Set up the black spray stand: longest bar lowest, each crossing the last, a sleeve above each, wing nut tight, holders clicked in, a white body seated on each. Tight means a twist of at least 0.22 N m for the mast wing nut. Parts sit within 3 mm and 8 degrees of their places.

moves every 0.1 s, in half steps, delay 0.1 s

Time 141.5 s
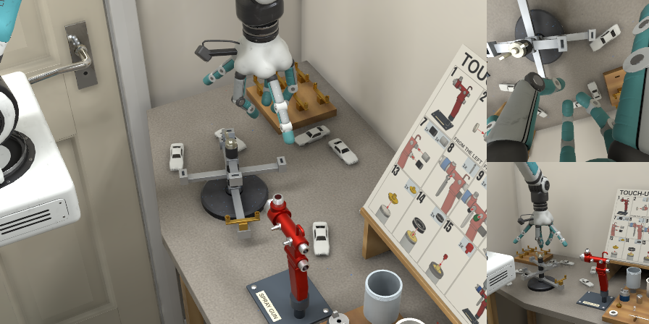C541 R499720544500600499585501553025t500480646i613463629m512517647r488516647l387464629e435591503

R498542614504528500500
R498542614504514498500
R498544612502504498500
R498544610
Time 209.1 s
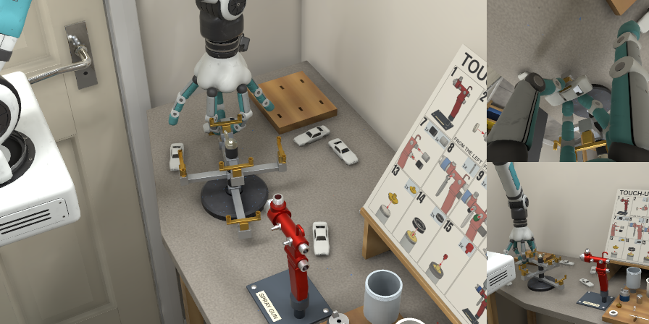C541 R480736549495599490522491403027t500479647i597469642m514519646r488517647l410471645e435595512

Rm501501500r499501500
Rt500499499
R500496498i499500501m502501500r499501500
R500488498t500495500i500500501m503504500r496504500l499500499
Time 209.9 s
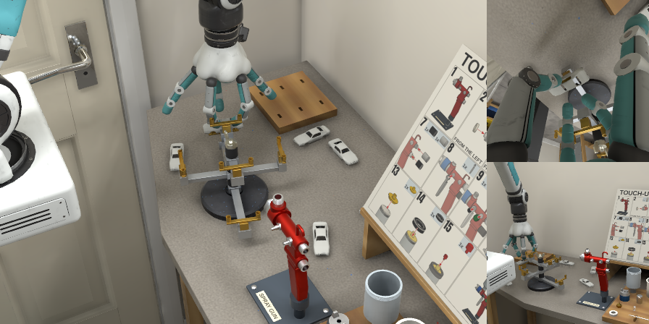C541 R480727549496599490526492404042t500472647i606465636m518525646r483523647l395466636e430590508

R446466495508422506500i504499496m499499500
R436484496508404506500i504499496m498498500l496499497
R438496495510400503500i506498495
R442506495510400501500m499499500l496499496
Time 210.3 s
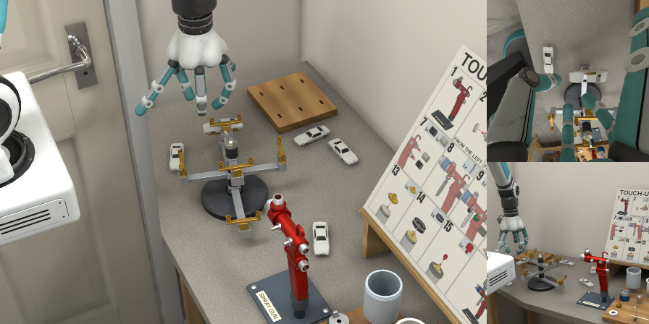C541 R467723549498600495580499440041t500471647i610464632m517523647r484523646l390464632e421585503

R444516493508404500500l497499497
R456544494506418500500
R470572496506438500500
R486582497504466500500
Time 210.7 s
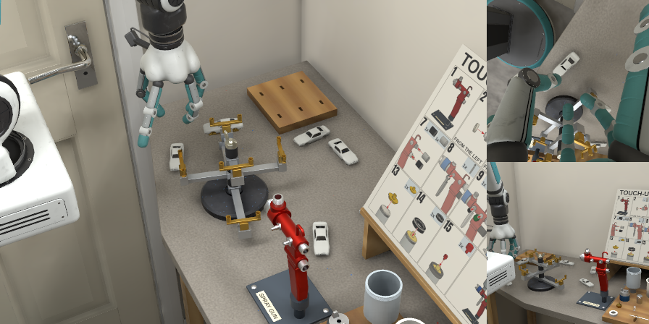C541 R458730549500600499600500493040t500471647i613463629m516523647r484523646l388463630e418584503

R496574498502488500500
R500552498
R500530498
R500512496
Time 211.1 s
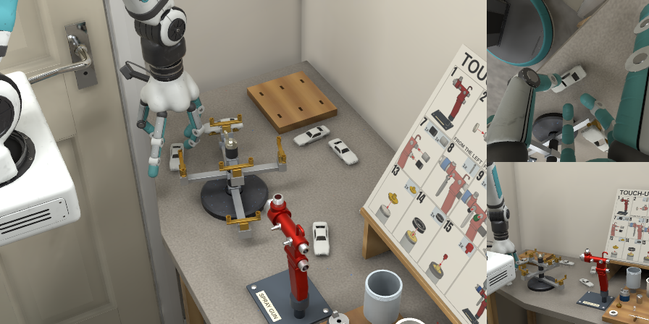C541 R457745549500600500600500503040t500471647i613463629m516523647r484523646l388463629e427591513

R498502496
hold
hold
R500508498
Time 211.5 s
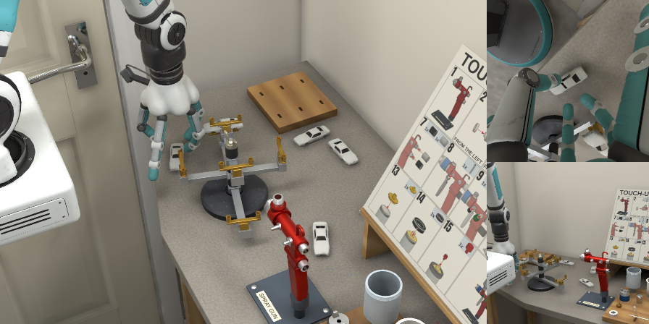C541 R457745549500600500600500503040t500471647i613463629m516523647r484523646l388463629e427592514

R500518498
R500528498
R500534498
R500528498500502500500
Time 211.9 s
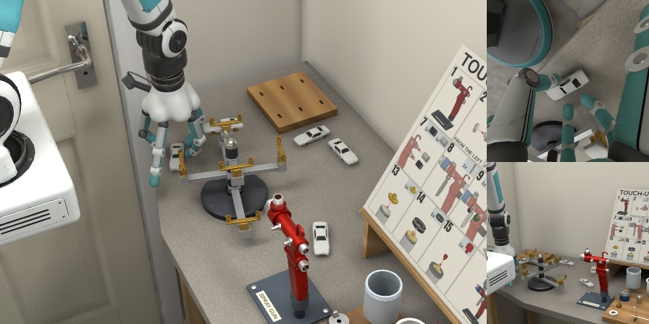C541 R457751549500600500600500503040t500471647i613463629m516523647r484523646l388463629e431595518

R498518496
R498508496500500500500
hold
hold
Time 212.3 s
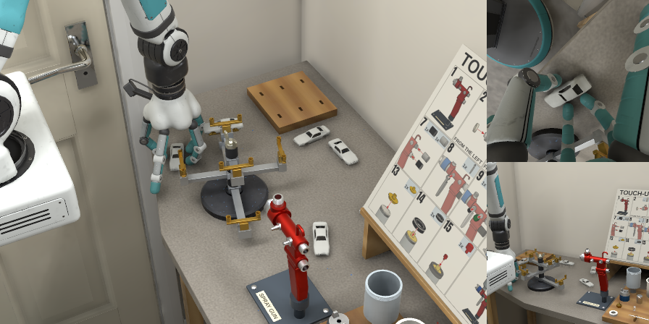C541 R457754549500600500600500502040t500472647i613463629m516523646r484523646l388463629e432597519

Rt500503500m498497500r501498500
Rt500505500m498496500r502496500
Rm497496500
Rt500505500m497496500r503496500
Rt500505500m497496500r503497500
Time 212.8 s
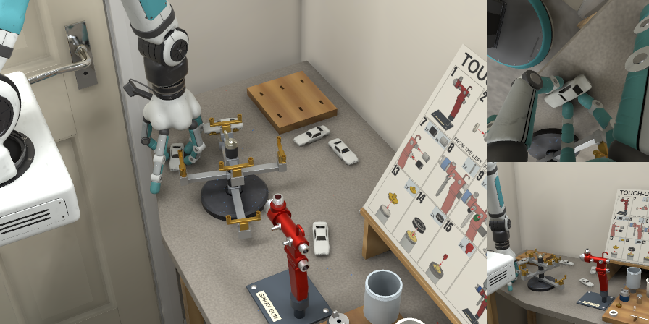C541 R457754549500600500600500502031t500477647i613463629m513519646r486519646l388463629e432597519

Rt500505500m497496500r503497500
Rt500499500m501500500r503496500
Rt500504498i499500501m498497498r501497498l501500500
Rt500507496i496501503m496494497r503495497l505502504
Rt500511495i494502505m495492496r504494496l506502505
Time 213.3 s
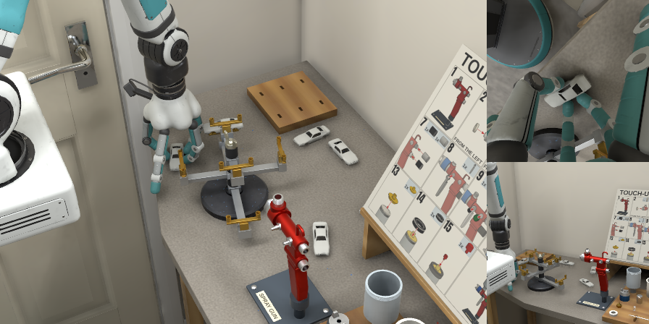C541 R457754549500600500600500502026t500478647i612463630m512517646r488517646l389464631e432597519

R500498498i494502505l506502505
R500488498i494502505r503494497l506502505
R500472498i494502505r502494497l506502505
R498454498i494502504r501494497l506502504
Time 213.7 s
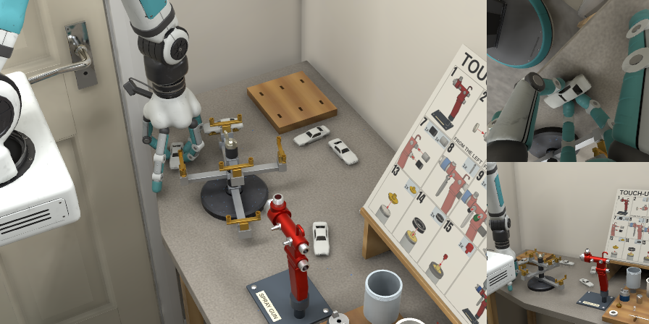C541 R457751549500600500600500502025t500479646i604466637m511517646r489517646l397466637e430595517

R498434496i494502504m497492496l506502504
R500414496i494502504l507502504
R503402488500498500500i494503504r501495498l507502504
R507398474500496500500t500510495i493503504m498492496l507502504
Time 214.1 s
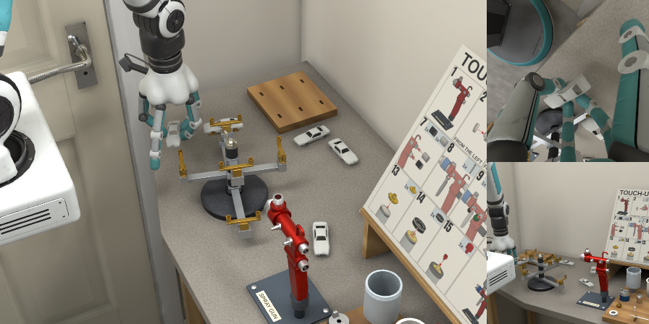C541 R457734548500600500600500503025t500479646i597468641m511517646r489517645l404469642e420586505

R513410447500494500500r501494498l506502503
R522434419500492500500
R527456402498490502500i496501502
R528468398498488502500
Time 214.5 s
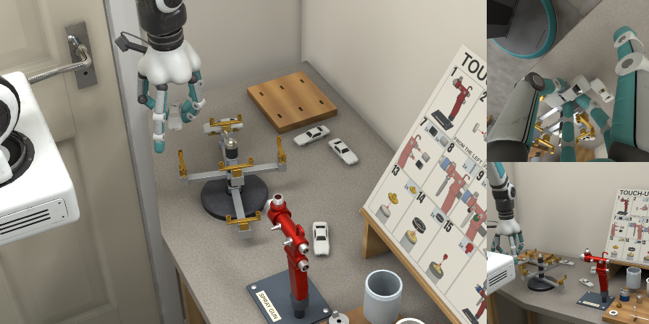C541 R462718532500600501600500509025t500479646i591471644m511517646r488517646l410471644e410579489

R527476406498490500500
R522482421498494498500m499492497l501500501
R515490443498496498500
R508500467498498500500
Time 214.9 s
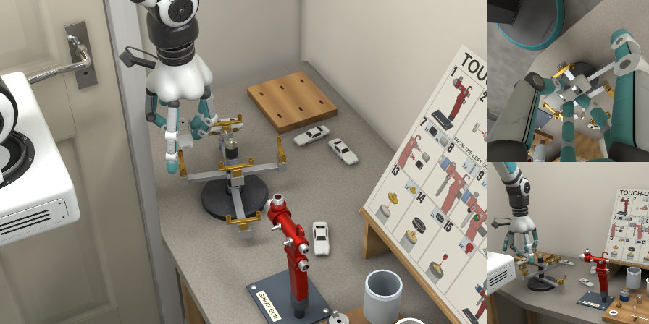C541 R466714516500600501599500514025t500479646i589471645m512517646r489517646l410471645e404578482

R505504484
hold
hold
hold
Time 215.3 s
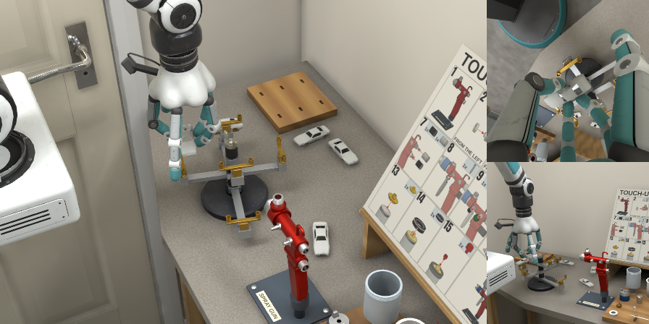C541 R467715514500600500599500514025t500479646i589471645m512517646r489517646l411471645e405578482

Rm499491497r500493498
hold
R500500500
hold
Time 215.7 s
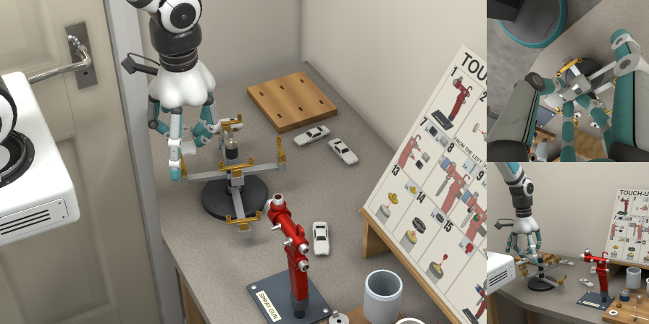C541 R467715514500600500599500514025t500479646i589471645m512517646r488517646l411471645e405578482

R500500498
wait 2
R492510504
R483520511502500500500
R483526511
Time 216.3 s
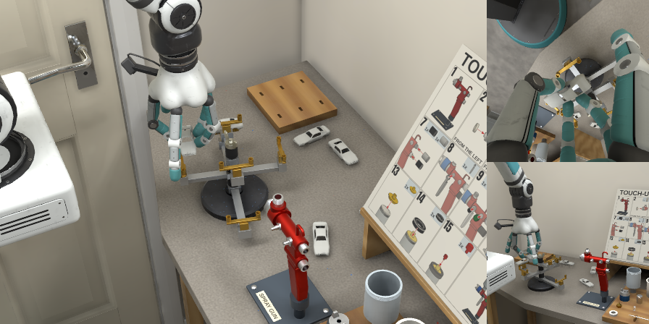C541 R466717515500600500599500514025t500479646i589471645m512517646r488517646l411471645e407578483

R484528507502500500500
R492530504
R498528500m500491496r499493498
R500522498
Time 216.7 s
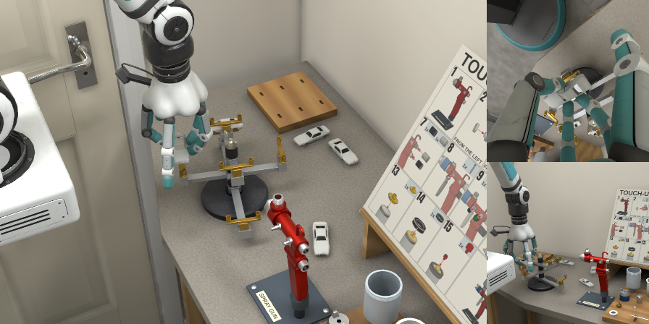C541 R463723517500600501599500514025t500479646i589471645m512517646r488517646l411471645e411579486

R500516496
R500510496
R500506498
R498504498
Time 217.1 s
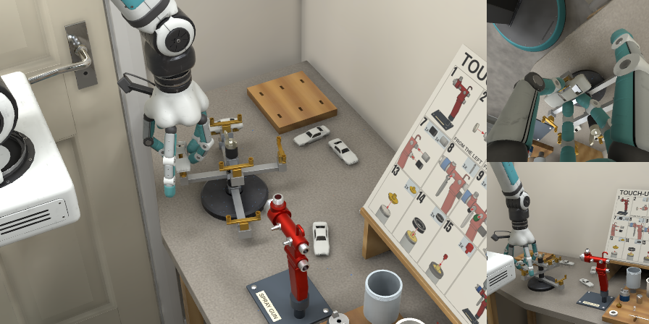C541 R463727517500600501599500514025t500479647i589471645m512517646r488517646l411471645e414580488

R498504498
hold
R500500498
hold
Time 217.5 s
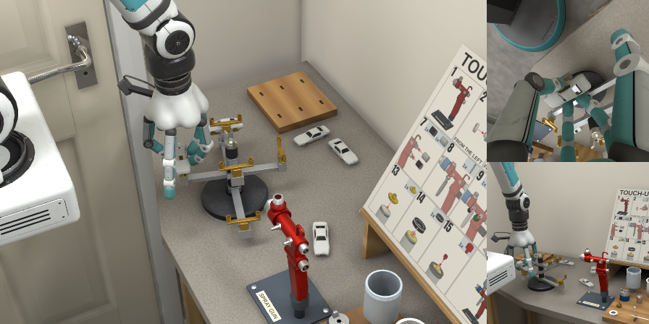C541 R463728517500600501599500514025t500479647i589471645m512517646r488517646l411471645e415580488

hold
R500502498t500505498m500495499r499497499
R500504498t500501500m500499500r501500500
Rt500499500m500501500r500501500
Rm501501500r499501500
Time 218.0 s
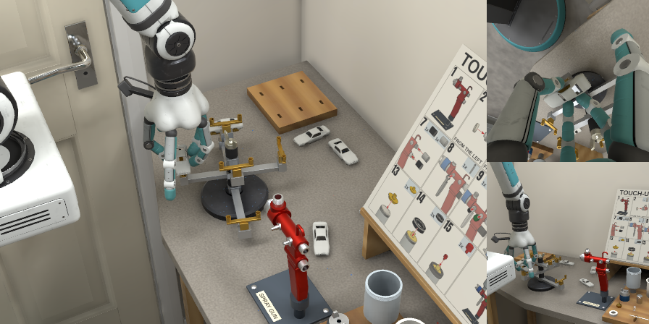C541 R463728517500600501599500514028t500477647i589471645m512518646r488518646l411471645e415580488

Rt500499499r498501500
R500498498m501501500r498501500
R500488498t500495500i502499499m503504500r496504500l498500499
R500476498t500492500i512496493m505507500r495507500l488496493
R498456496i515495491m505507500r495507500l482494489
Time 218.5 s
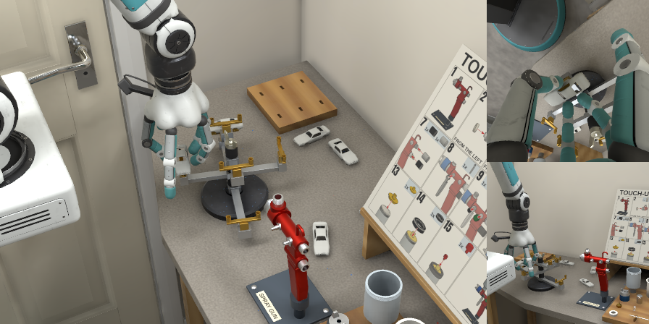C541 R463726517500600501599500514037t500472647i592470644m515521646r485521646l408470644e413580487

R502436496500498500500i515495491l483494488
R524426497500484500500i512496491m502502500l489497491
R552430495500466500500t500499500i508497493
R582456493500444500500i504499497l497499498
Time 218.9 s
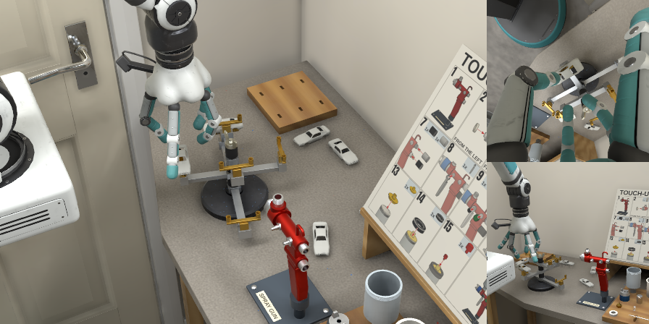C541 R469711517500600501596499527047t500468647i608465634m518526646r481526646l394465635e404578482

R604482492500426500500i504499496
R608496492500416500500l496499497
R602498492502412498500i503499497l495499496
R596498491502410496500
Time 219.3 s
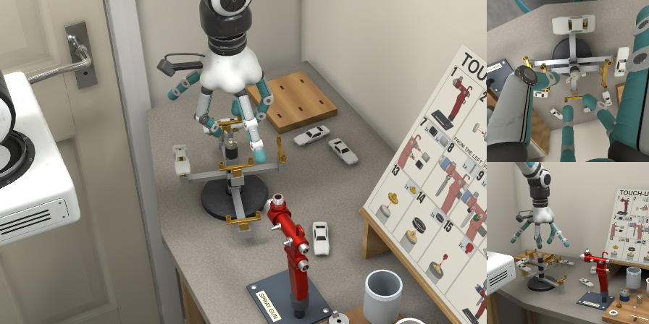C541 R491709515499600502563499577047t500468647i612464630m518526646r481526646l389464631e419581486

R592500491500408496500
R590504491500406496500
R587508487502406496500
R577520480502408496500
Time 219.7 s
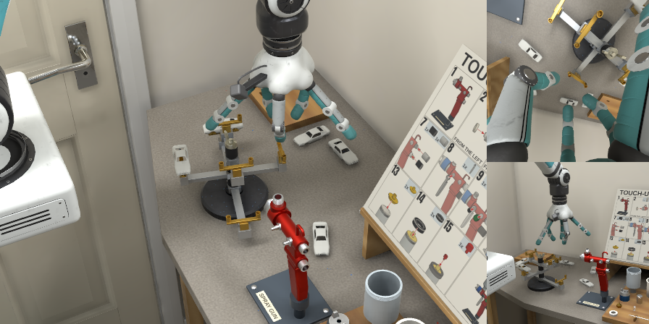C541 R512710514499600503498497600047t500468647i613463629m518526646r481526646l387464629e434587488

R562538468500410494500
R546554457500410494500
R523568451502412496500
R505580446502414496500
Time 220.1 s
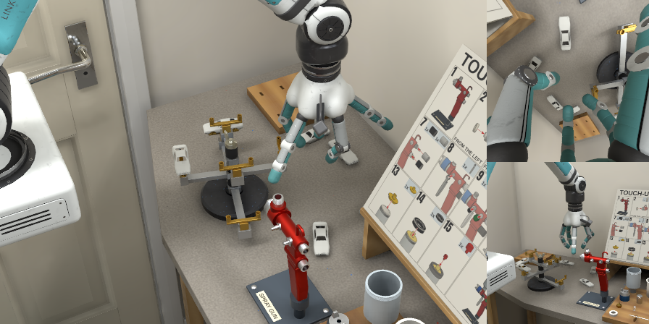C541 R522721505500600503435497576048t500468647i613463629m518526646r481526646l387464629e446594487

R497584444500418494500
R493582446500426496500
R493570452500442496500
R494556462500460496500
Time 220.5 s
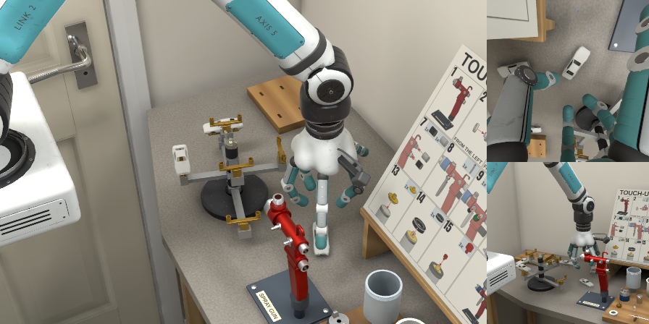C541 R522739494500600504405499531048t500468647i613463629m518526646r481526646l387464629e455600484

R495538478500478498500
R495522488500490500500
R498508496
R498502498
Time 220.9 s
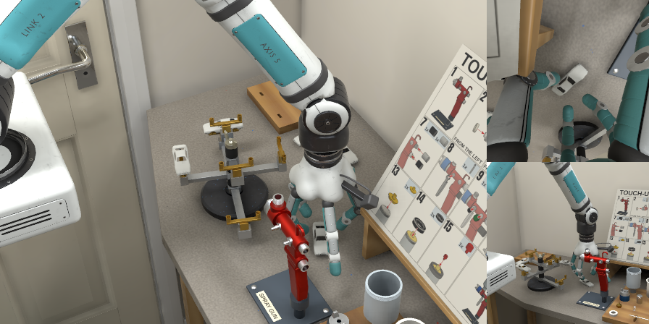C541 R522745491500600504402500520048t500468647i613463629m518526646r481526646l387464629e458603483

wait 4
R498498500
R498496500
hold
R498498500
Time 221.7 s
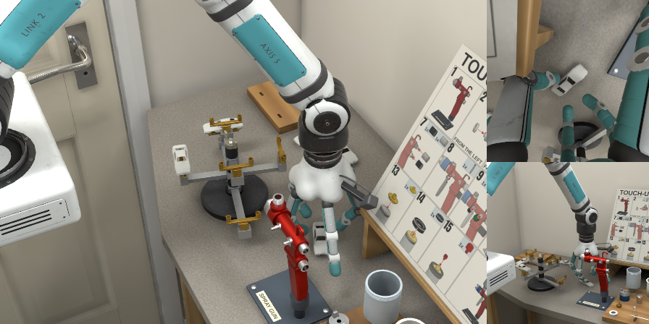C541 R521745491500600504402500521048t500468647i613463629m518526646r481526646l387464629e458603483

hold
hold
R498504498498500500500
R496514498496500500500
R496524500496500500500
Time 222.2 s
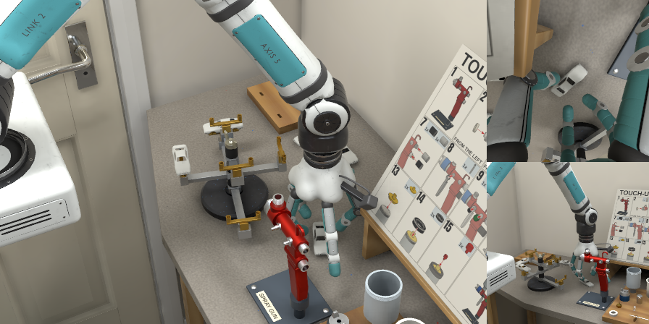C541 R521747491500600502402500521048t500468647i613463629m518526646r481526646l387464629e458604483

R498532500496500500500
R500532498
R498526498
R498514498
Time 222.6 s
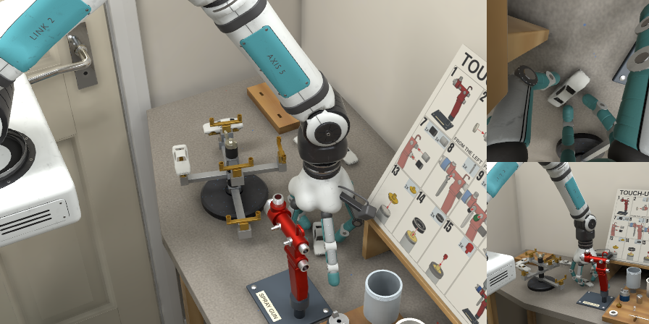C541 R521754491500600500402500521047t500468647i613463629m518526646r481526646l387464629e462608484

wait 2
Rt500501501m500499501r500499501
Rt500504500m498497500r502497500
Rt500505500
Rt500506500m497496500r503496500
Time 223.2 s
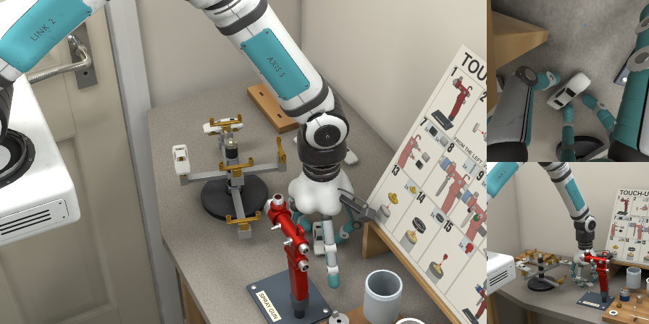C541 R521754491500600500402500521044t500470647i613463629m518524646r482525646l387464629e462608484

Rt500505500m498497500r502496500
Rt500505500m498497500r502497500
Rt500505500m498497500r503496500
Rt500505500m498497500
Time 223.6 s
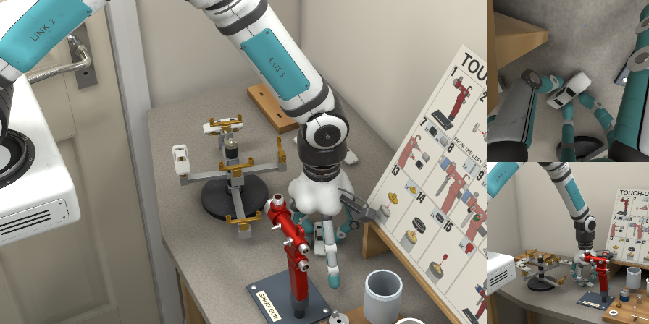C541 R521754491501600500402500521034t500476646i613463629m515521646r485521646l387464629e462608484

Rt500505500m498497500r503497500
Rt500499500m498497500r501498500
Rt500502499m499499499
Rt500506497i497501503m498497498r503496498l502500502
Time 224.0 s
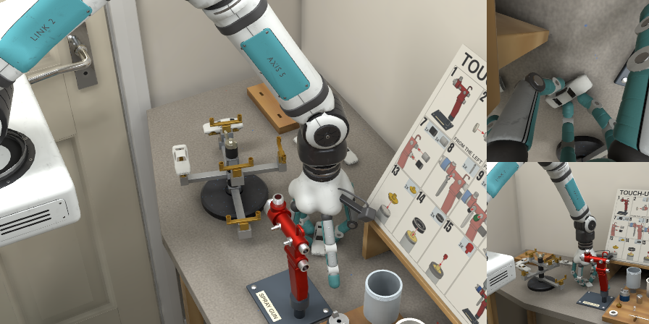C541 R521754491500600500402500521029t500478647i613463629m514518646r486519647l387464629e462608484

Rt500510496i494502505m496495497r504494497l506501505
Rt500510495i494502505m496494497r505493496
R498500498i494502505l506502505
R498492498i494502505m497493497l506502505
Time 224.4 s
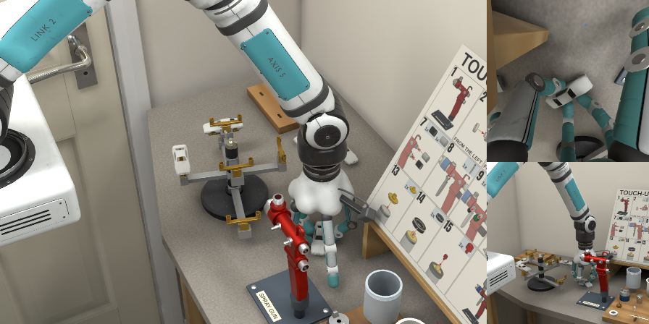C541 R521754491500600500402500521026t500480646i607465634m512518646r487518646l393465634e462608484

R496478498i494502505l506502505
R492458504i494502504l506502505
R488440509i494502504r503493497
R490416507i494502504
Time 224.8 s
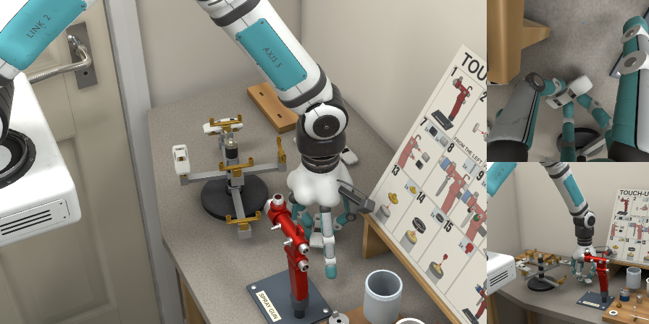C541 R520746492500600500402500521026t500480646i599468640m513518646r488519646l400467640e457603484

R496394502i494502504
R498382500
R498378500
R500378500500502502500
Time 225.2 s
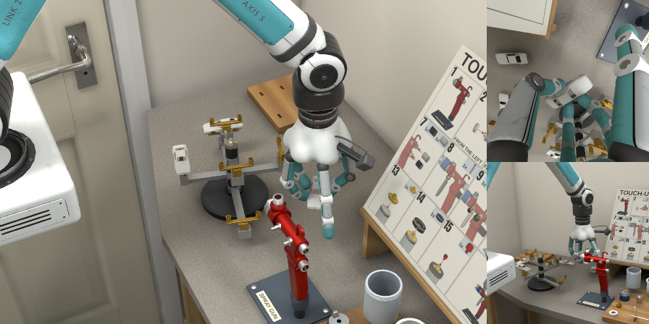C541 R519721493501600500402501521026t500480646i594470644m513518646r487518646l400467640e443591483

R498378500500512502500
R490382499500540500500
R476400499500566500500
R448456501500580502500
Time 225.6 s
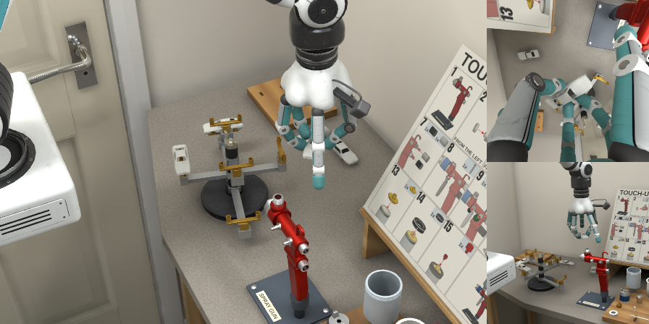C541 R517696493501600500412501547026t500480646i593470644m513518646r487518646l400467640e428584481

R424512502500584502500
R416542505500586502500
R416552503500586502500
R422566502500578500500
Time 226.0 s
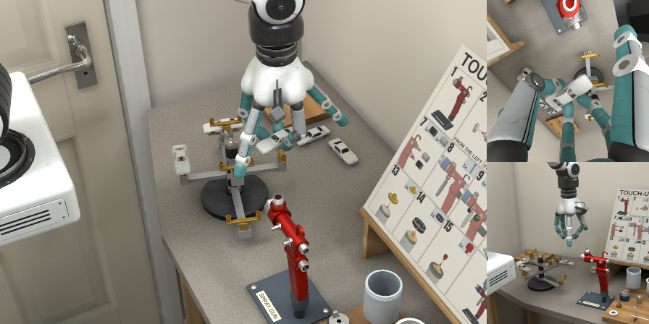C541 R500703494500600500458500591026t500480646i593470644m513518646r487518646l400467640e419580481

R434574502500564500500t500508496r503492497
R462576500500536500500
R488570499500512500500
R500550498
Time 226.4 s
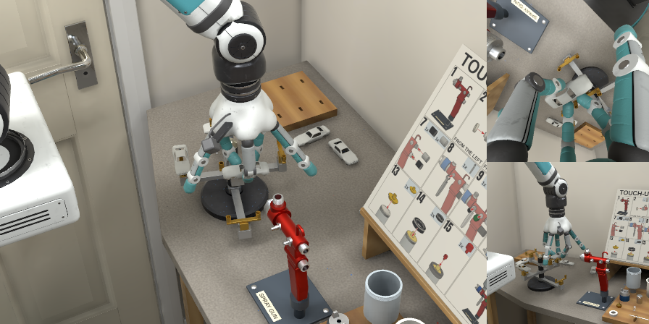C541 R491719494500600500488500599026t500480646i593470644m513518646r487518646l400467640e423582482

R500528498
R498510498
R498502498
hold
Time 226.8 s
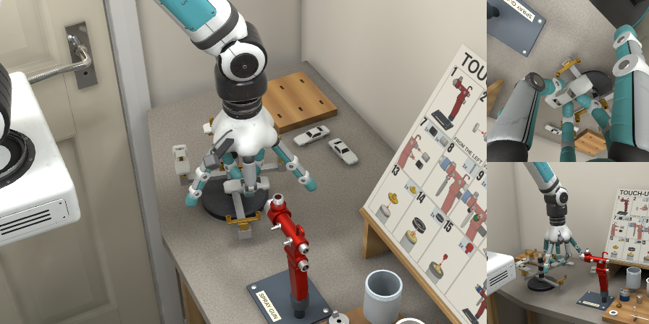C541 R491724494500600500488500599026t500480646i593470644m513518646r487518646l400467640e426583483

hold
R495508488504498500500
R491520480508498500500
R489526481508498500500
R491528484506498500500
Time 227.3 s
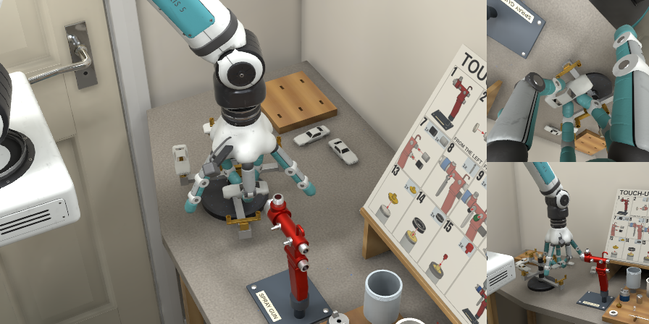C541 R490727492501600503487497599026t500480646i593470644m513518646r487518646l400467640e428584481

R495530490
R498528496
R498522498
R498516498
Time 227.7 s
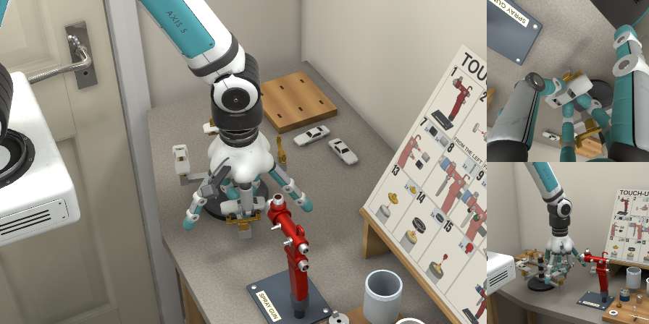C541 R489733491500600505486495599026t500480646i593470644m513518646r487518646l401467640e433586481

R498510498m498493497r502492496
R498506498
R498504498
R498504498
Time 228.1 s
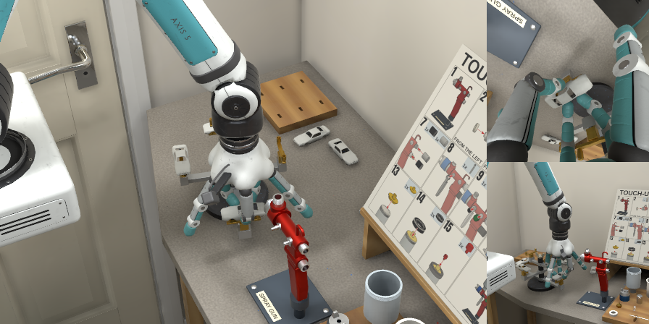C541 R489735490500600505486495599026t500480646i593470644m513518646r487518646l401467640e435587481

hold
hold
hold
R500502500t500505498m499497498r501496498
R500506500t500501500m500499500r500499500
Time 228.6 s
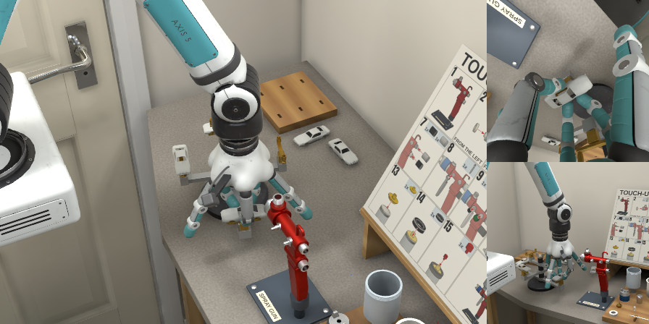C541 R489736490500600505486495599026t500480646i593470644m513518646r487517646l400467640e436587481

Rt500499500m500501500r500501500
R498500498502498500500m501501500r499501500
R498498498504498500500t500499499m501501500
R498496498504500500500m501501500r499501500
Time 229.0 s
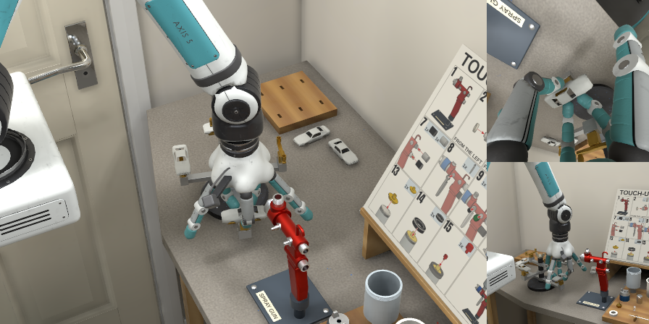C541 R489737491500600506485494599029t500478647i593470644m513519646r487519646l400467640e436587481

R498488498504500500500t500496500m503503500r497503500
R498478498502502500500
R498460498500506502500t500496500i506498496r498502500l496499497
R500440498500516502500i511497493l493498495
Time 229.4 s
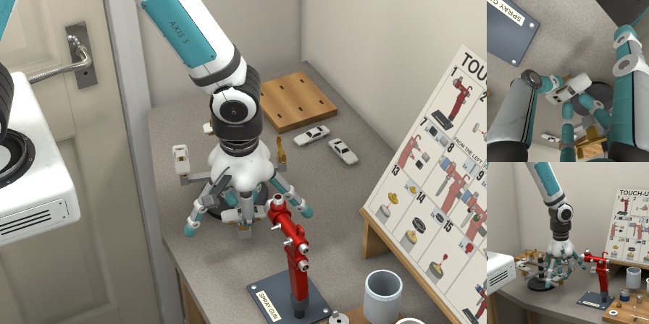C541 R489733490500600508487492599036t500474646i593470644m516521646r484521646l400467640e432585480

R508420502498536502500i511496492r500501500l490497492
R518412505498556504500i510497492m500501501l491497492
R549432515498572506500i508497493r500501501
R578462526498584506500t500499501i508497493m500501501l496499496
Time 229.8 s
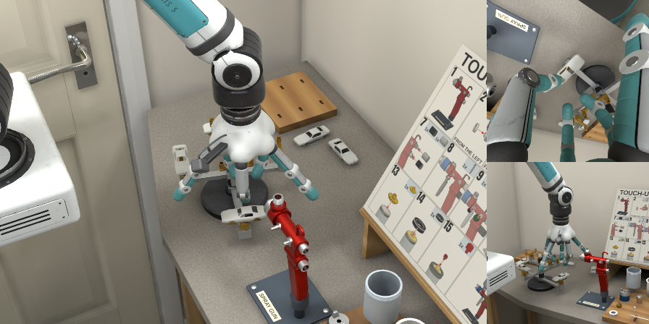C541 R493717491501600507519493598039t500473646i606466635m516523646r484522646l391464632e422581480

R592496529498590506500
R590518529498594506500
R586528527498596504500
R584530527498596504500
